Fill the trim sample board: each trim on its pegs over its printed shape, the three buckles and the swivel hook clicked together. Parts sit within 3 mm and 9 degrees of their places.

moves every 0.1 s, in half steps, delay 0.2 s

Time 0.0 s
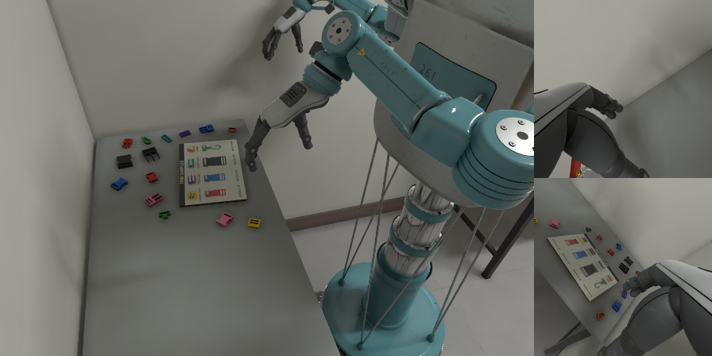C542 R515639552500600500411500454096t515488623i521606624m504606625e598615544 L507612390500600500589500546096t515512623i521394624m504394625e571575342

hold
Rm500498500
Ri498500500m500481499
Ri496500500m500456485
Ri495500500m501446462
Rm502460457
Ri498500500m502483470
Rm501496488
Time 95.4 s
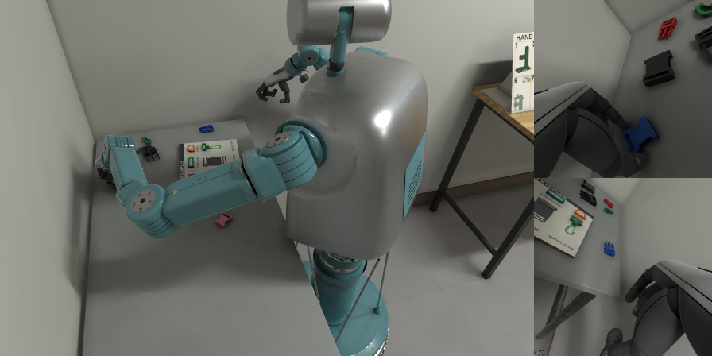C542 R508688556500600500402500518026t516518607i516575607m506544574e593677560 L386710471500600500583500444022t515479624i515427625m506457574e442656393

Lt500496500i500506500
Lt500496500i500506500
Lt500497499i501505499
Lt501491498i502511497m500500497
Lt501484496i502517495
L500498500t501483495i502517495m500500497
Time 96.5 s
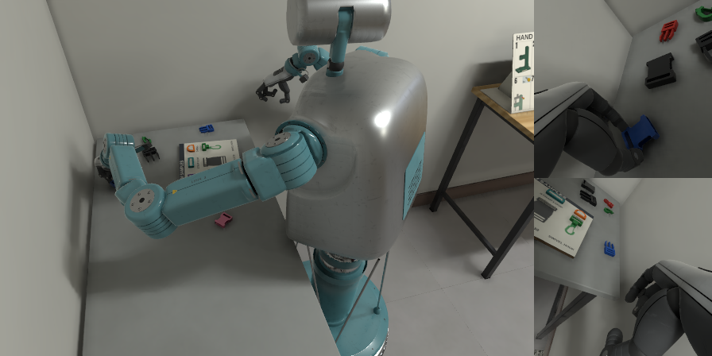C542 R508688556500600500402500518026t516518607i516575607m506544574e593677560 L387706471500600500583500444015t515474624i515432625m507456569e442655393

L569488510500522500500m500500497
L601496515501534498500e507498462
L626500517501542498500e509498463
L638500519500546500500m500499498
R500500500 L641500521500548500500
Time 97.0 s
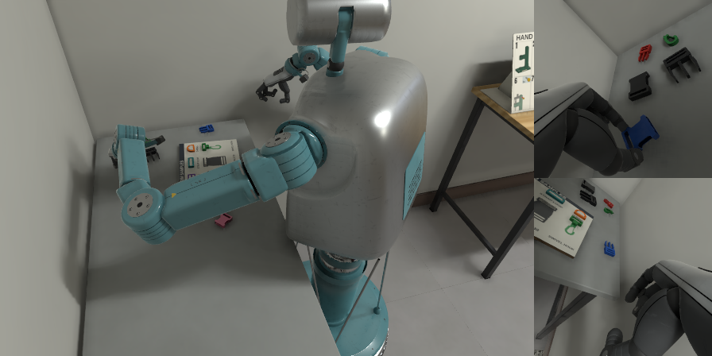C542 R508688556500600500402500518026t516518607i516575607m506544574e593677560 L401701473500600500572500431015t515474624i515432625m507456565e442654387

L641500521501548498500
L638502519499546497500
L629500519499544497500
L607504517501536498500
L578510513501526498500e499508515
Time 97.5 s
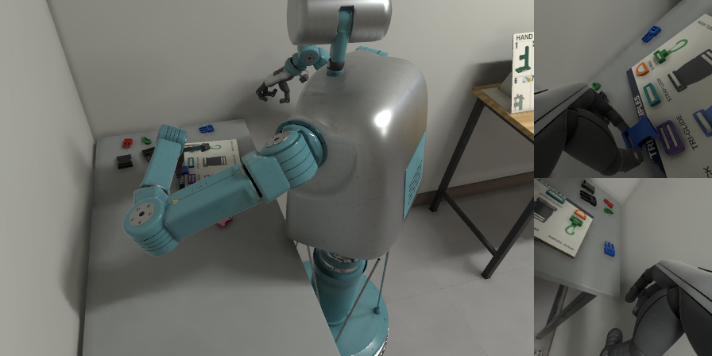C542 R508688556500600500402500518026t516518607i516575607m506544574e593677560 L437701478499600500537500407015t515474624i515432625m507455563e444656383

L546514508501516498500
L518514502
L504514499
hold
hold
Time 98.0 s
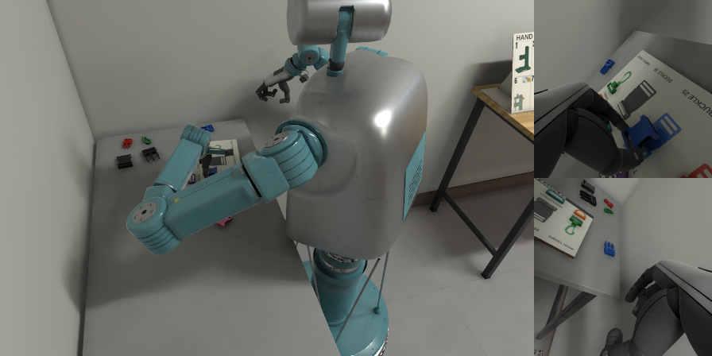C542 R508688556500600500402500518026t516518607i516575607m506544574e593677560 L455704481500600500517500401015t515474624i515432625m507455563e445659385

hold
L500502500
L498504499500496500500
L498508499500494500500
L500510500
L500512500
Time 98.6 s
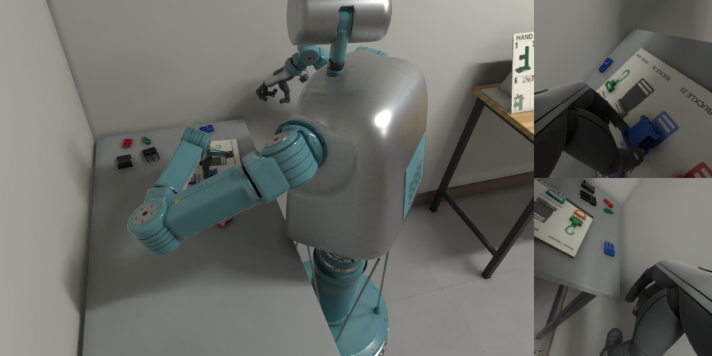C542 R508688556500600500402500518026t516518607i516575607m506544574e593677560 L455705481500600500519500402015t515474624i515432625m507455563e445659385

L500512500
L500508500
hold
hold
Lt501487497i502513497
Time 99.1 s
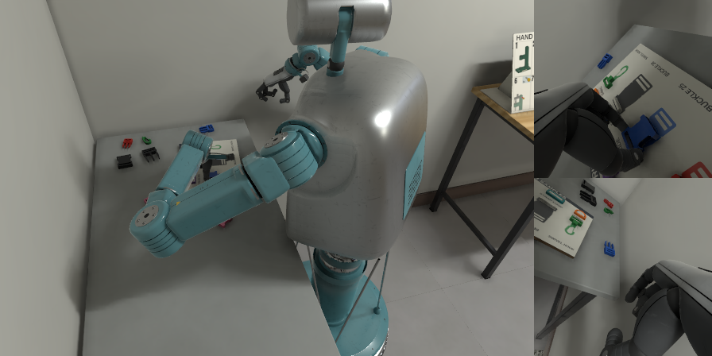C542 R508688556500600500402500518026t516518607i516575607m506544574e593677560 L455708481500600500520500402015t515474624i515432625m507455563e446661385

L500498500499500502500t500496499i500504499
Lt500501500i500499500
Lt500501500i500499500
Lt500502500i500499500
L500498500t500502500i500498500
L500490500t500506500i500495500m500500502
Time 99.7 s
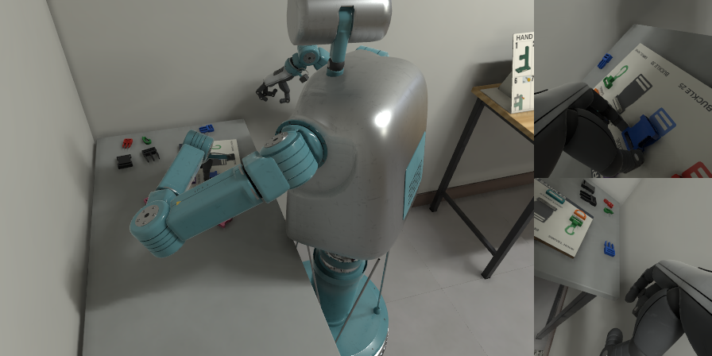C542 R508688556500600500402500518026t516518607i516575607m506544574e593677560 L455707481500600500520500402018t515476624i515430625m507455563e446661385

L498482499t500511500i500490500m500501506
L496474501500498500500t500511500i500490500m500502507
L491472501500492500500m500501507
L475480506500480500500m500500505
L454490511500466500500
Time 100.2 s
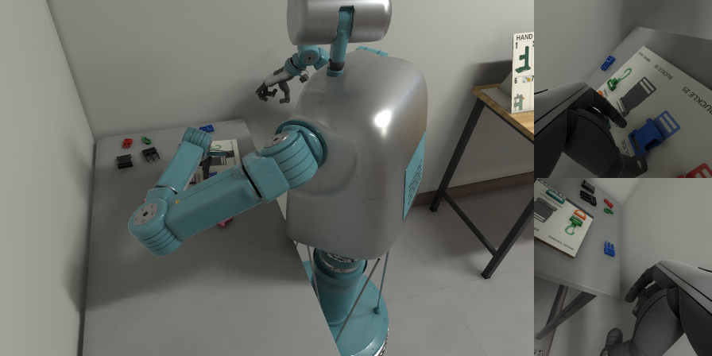C542 R508688556500600500402500518026t516518607i516575607m506544574e593677560 L455704481499600500520500402032t515486624i515420626m507457569e445659385

L428496517500448500500
L407500522500432500500m500500501
L391500525500420500500e495508556
L382500526500416500500e495504568
L380500527499414502500e496502582
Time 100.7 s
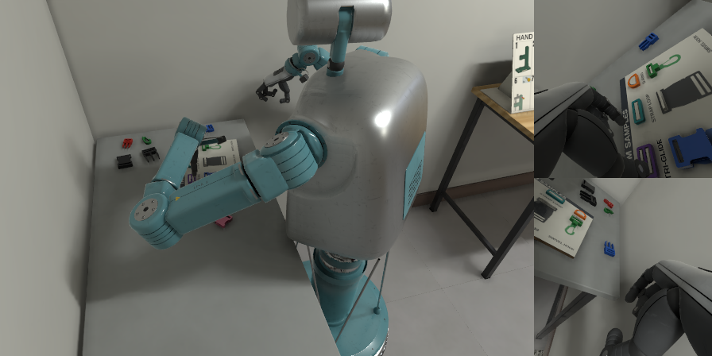C542 R508688556500600500402500518026t516518607i516575607m506544574e593677560 L437701485500600500561500421037t515489624i515418625m507457574e444660394

L382500528499412502500e501498594
L382498528501414503500e505490604
L386498527501418504500e511480612
L403500523499428504500e516472610
L419500518499440502500
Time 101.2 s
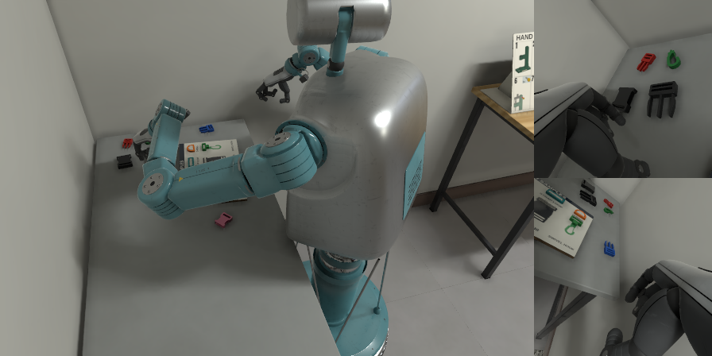C542 R508688556500600500402500518026t516518607i516575607m506544574e593677560 L406701492501600500599499487037t515489624i515418625m507457574e445658419

L435504515499452502500
L452510510499466502500
L470516506501478503500
L487518502
L496514501499498502500
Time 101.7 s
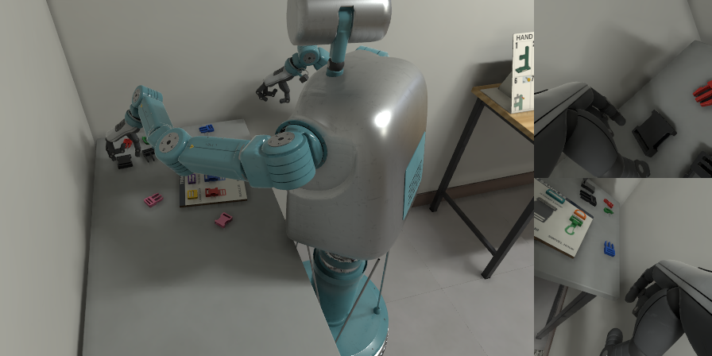C542 R508688556500600500402500518026t516518607i516575607m506544574e593677560 L388702496501600500595499532037t515489624i515418625m507457574e451650443

hold
hold
hold
hold
L502502501
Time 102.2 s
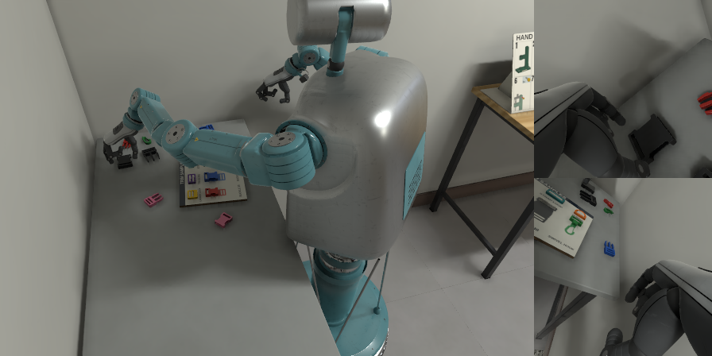C542 R508688556500600500402500518026t516518607i516575607m506544574e593677560 L387705496500600500594500535037t515489624i515418625m507457574e452650444

L502504501
L500508500
L500510500
L500512500
L500512500
L500512500
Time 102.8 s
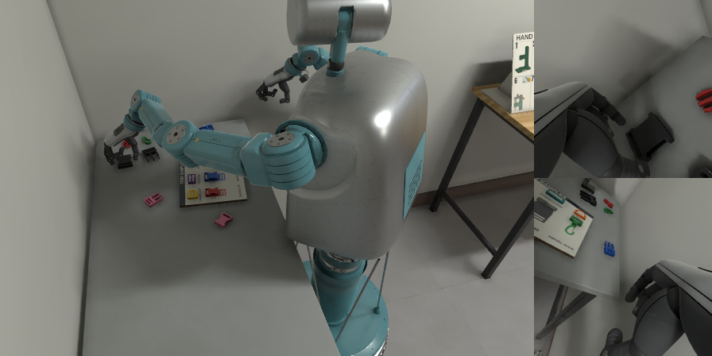C542 R508688556500600500402500518026t516518607i516575607m506544574e593677560 L387706496500600500594500535037t515489624i515418625m507457574e452650444

L500510500
L500512500
L500512500
L500508500
L500504500
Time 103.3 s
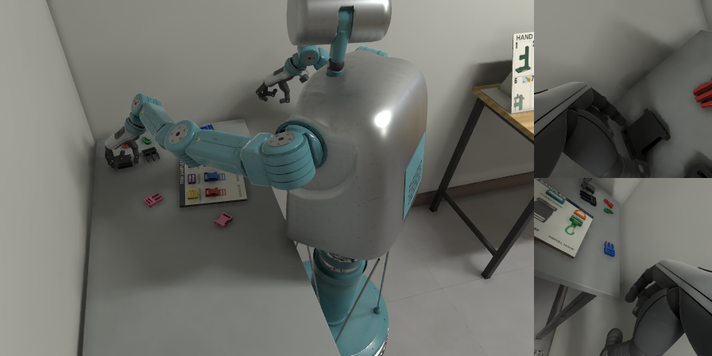C542 R508688556500600500402500518026t516518607i516575607m506544574e593677560 L387710496500600500594500535037t515489624i515418625m507457574e454651446

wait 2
Lt500495500i500505500
hold
Lt500495500i500505500
Lt500496500i500505500
Lt500496500i500505500
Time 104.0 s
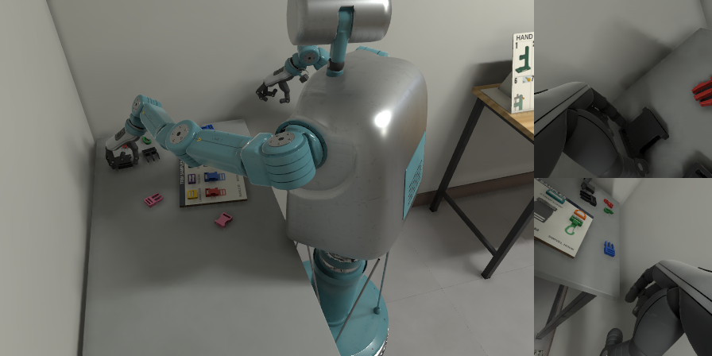C542 R508688556500600500402500518026t516518607i516575607m506544574e593677560 L387710496500600500594500535032t515486624i515420626m507457574e454651446

Lt500496500i500506500
Lt500501500i501502500
Lt500494499i501508499m500500499
Lt501487498i502514498m500500497
Lt501483497i502517496
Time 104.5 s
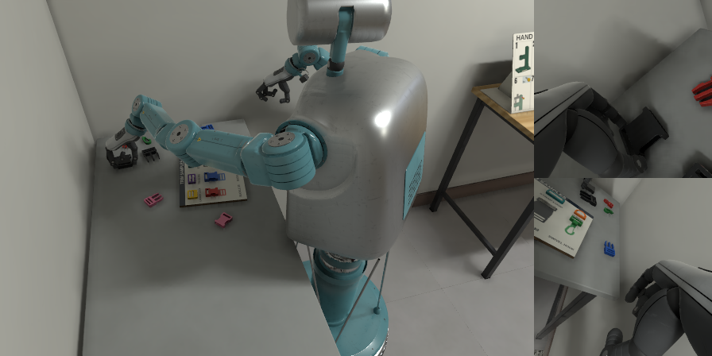C542 R508688556500600500402500518026t516518607i516575607m506544574e593677560 L387710496500600500594500535027t515483624i515425626m507457574e454651446

L500496500m500500497
L500486500t501482497i502518496m500500497
L500472500m500500497
L502458501500502500500m500500497
L510460501500510500500
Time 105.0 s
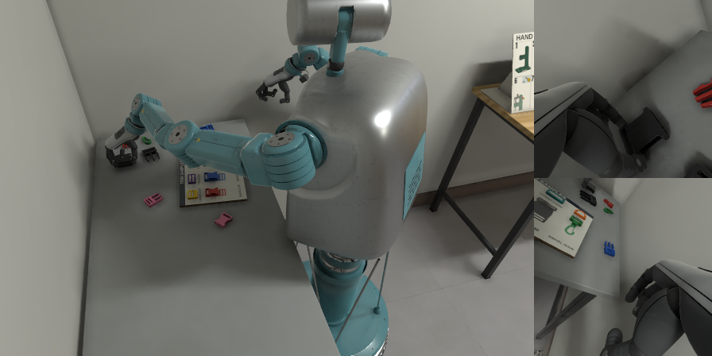C542 R508688556500600500402500518026t516518607i516575607m506544574e593677560 L387707496500600500594500535025t515482624i515427625m507457569e453651445

L525472502500520500500m500500497
L546488502500536500500
L569496503500554500500m500500497e473536414
L587500506500568500500e477532409
L604502507501580498500e485526412
